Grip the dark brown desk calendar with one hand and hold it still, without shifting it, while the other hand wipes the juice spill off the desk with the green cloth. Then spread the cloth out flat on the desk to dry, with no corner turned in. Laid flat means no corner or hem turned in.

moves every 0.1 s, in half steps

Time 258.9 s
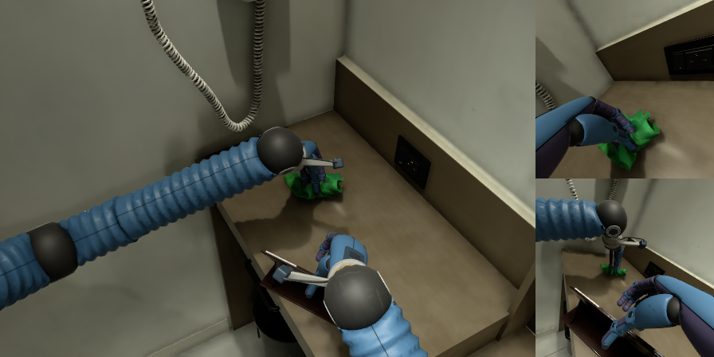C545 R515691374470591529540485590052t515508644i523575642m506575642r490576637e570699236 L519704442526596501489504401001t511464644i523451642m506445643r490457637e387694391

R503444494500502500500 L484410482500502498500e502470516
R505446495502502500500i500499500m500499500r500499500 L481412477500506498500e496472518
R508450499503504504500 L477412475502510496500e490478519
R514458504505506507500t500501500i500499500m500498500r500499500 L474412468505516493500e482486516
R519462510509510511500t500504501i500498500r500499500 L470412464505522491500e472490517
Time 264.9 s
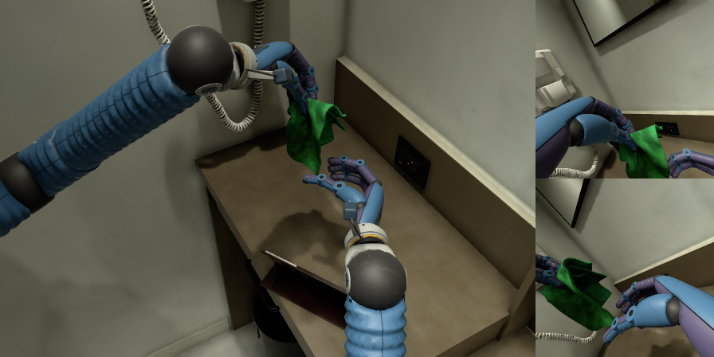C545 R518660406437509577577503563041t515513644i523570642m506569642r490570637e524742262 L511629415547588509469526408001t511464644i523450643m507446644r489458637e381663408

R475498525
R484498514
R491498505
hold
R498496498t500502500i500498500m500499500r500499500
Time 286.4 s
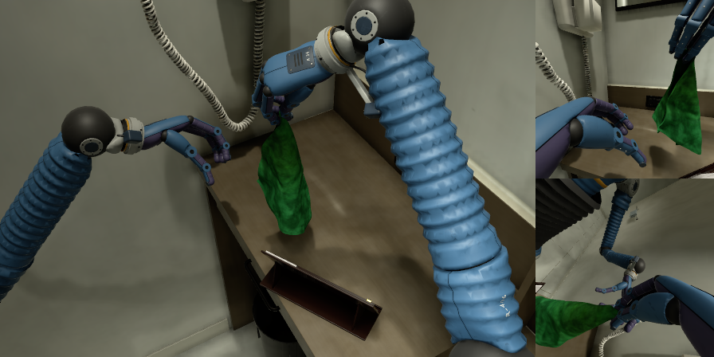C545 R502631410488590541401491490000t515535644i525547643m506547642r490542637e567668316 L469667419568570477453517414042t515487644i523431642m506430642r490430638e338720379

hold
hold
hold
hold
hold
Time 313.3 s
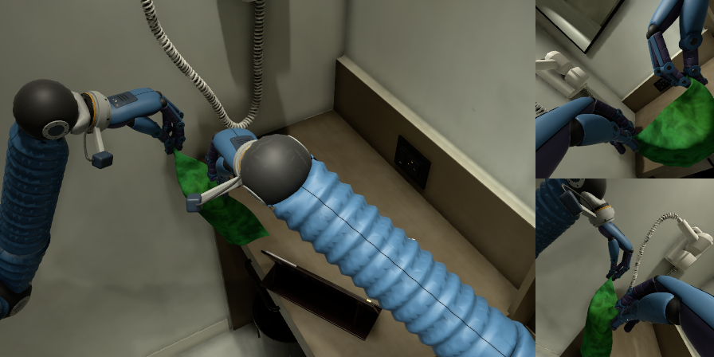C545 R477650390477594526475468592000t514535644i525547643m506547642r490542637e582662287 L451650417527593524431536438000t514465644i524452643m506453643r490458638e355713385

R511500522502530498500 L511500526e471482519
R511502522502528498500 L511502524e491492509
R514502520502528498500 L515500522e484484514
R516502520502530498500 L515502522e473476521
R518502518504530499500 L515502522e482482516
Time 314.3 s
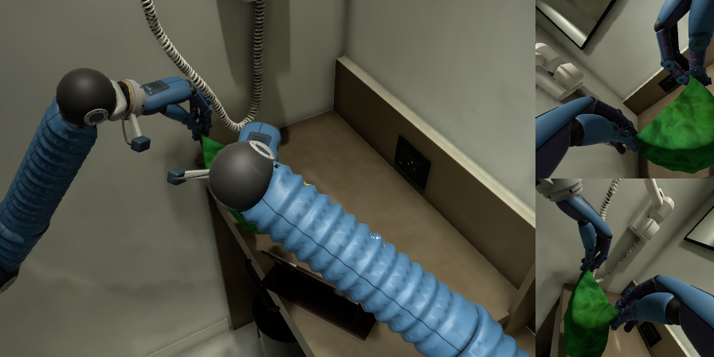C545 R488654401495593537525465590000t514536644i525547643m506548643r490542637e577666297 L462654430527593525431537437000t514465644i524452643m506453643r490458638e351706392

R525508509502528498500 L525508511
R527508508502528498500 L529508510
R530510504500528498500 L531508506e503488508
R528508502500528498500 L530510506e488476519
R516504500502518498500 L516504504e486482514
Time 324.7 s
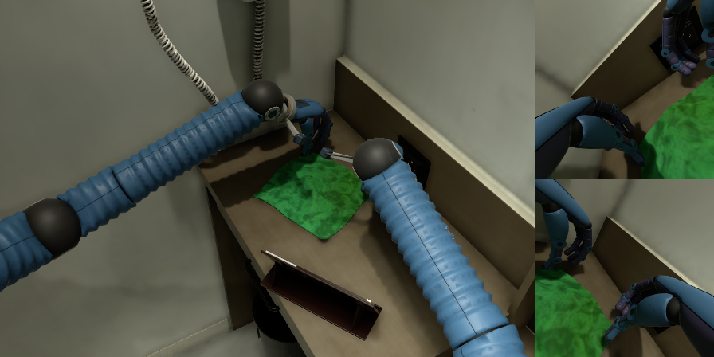C545 R548702444492596526553483583032t514517644i523565642m506565642r489566638e574677293 L519703475513599511427517434036t514486644i523435642m506435642r489435637e388683397

R495434475 L493446479t500499500i500499500m500499500r500499500
R491430457t500498500i500502500m500503500r500502500 L484450464t500499500i500498500m500498500r500497500
R485428442t500498500m500502500r500502500e522470469 L478448453t501500500
R483426431t500497500i500503500m500503500r500503500e525466463 L473446444t500501500i500498500m500498500r500497500
R483426429e523468461 L468444437t500502500i500498500
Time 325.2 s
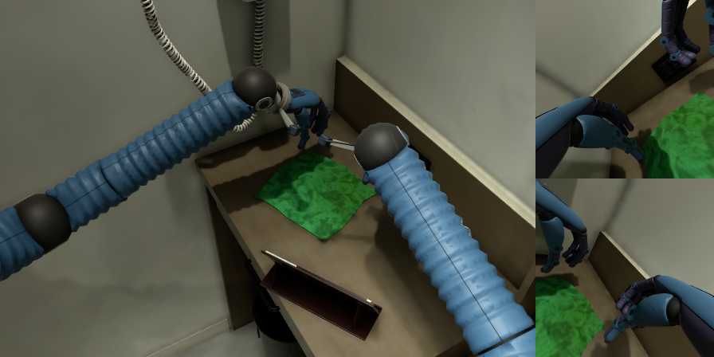C545 R546684432492596526553482583037t515515644i523567642m506568642r489568638e580669286 L515690466513598512427518434036t515484644i523433642m506433642r489432637e383682399

R483430425t500497500i500503500m500502500r500502500e522470456 L464446435t500503500i500498500m500498500r500498500
R484434421t500498500e522468452 L462446435t500502500i500498500
R484442417t500498500m500502500r500502500e523468443 L460448434t500502500i500498500m500498500r500498500
R487450414 L460450434
R487450412t500499500i500501500 L458448436t500502500i500498500m500498500r500498500
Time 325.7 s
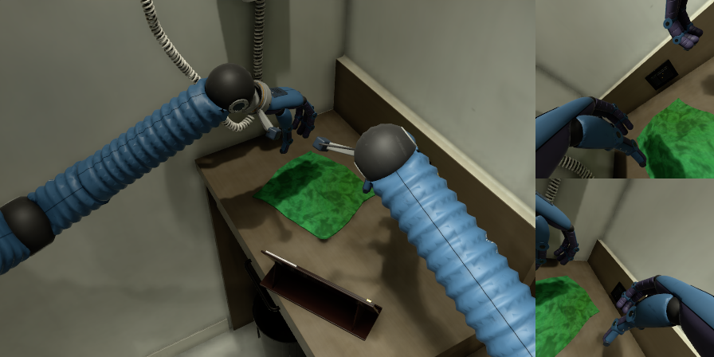C545 R543669411492596526553482583043t515512644i523570642m506571642r489571638e586660271 L505677448513598512427518434042t515487644i523430642m506430642r489429637e374685401

R485452409 L456450434
R485452409t500499500i500501500m500501500r500501500 L454452434t500502500m500498500r500498500
R487452410i500501500 L454452436i500499500
R489462428 L464462449
R492480465 L483478476
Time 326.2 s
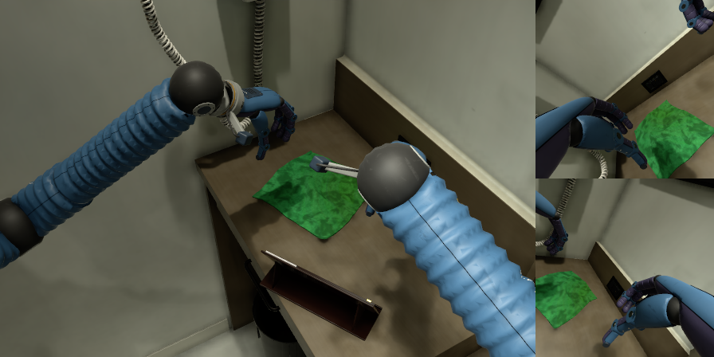C545 R540657388492596526553482583046t514511644i523572642m506572642r489573638e590650253 L495665432514598512427518434047t515490644i523428642m506428642r489427637e368686401

hold
hold
L498496500
hold
R497494496
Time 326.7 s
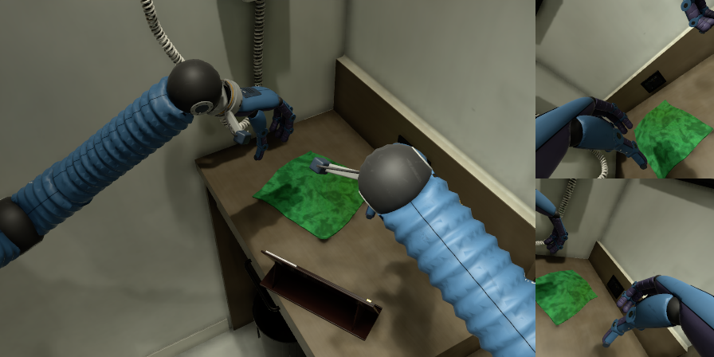C545 R540657387492596526553483583046t514511644i523572642m506572642r489573638e590649252 L495665432513598511427517434047t515490644i523428642m506428642r489427637e368686402

R497492496 L495494495
L494494497
hold
hold
R496496498
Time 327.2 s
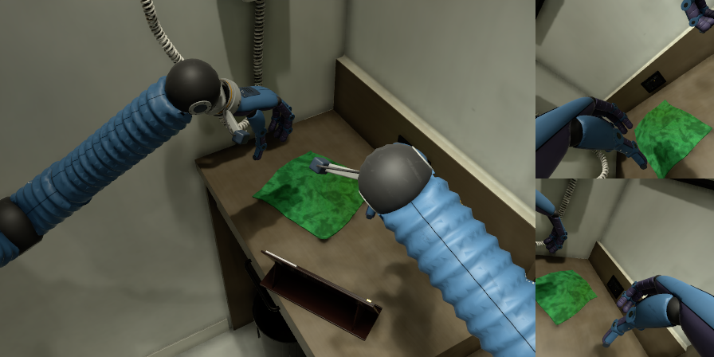C545 R540657387492596526553483583046t514511644i523572642m506572642r489573638e590649252 L494664431513598511427517434047t515490644i523428642m506428642r489427637e368686402

hold
hold
hold
hold
hold
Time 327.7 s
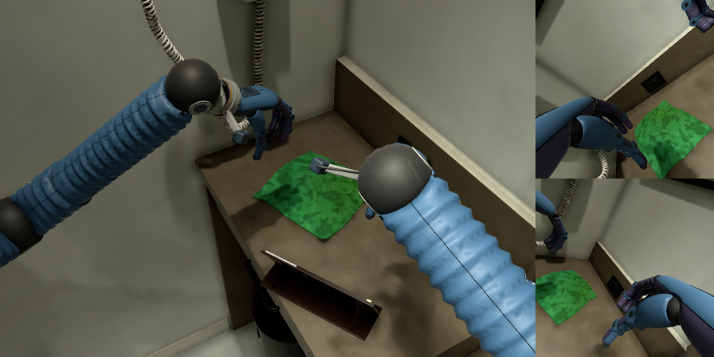C545 R540657387492596526553482583046t514511644i523572642m506572642r489573638e590649252 L494664431513598511427517434047t515490644i523428642m506428642r489427637e368686402

hold
hold
hold
hold
hold
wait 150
done
